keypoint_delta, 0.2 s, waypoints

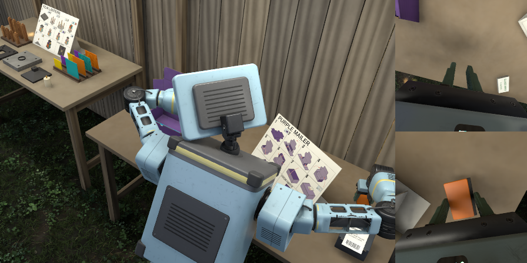R 774 1248 1119, 4 97 22, 98 1 -19, 58. L 70 1161 1381, 0 100 1, 84 0 -54, 25. Base. Camera 1324, 2 62 78, 100 -4 0

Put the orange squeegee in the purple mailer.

R491479510509501497500499498 B500500500
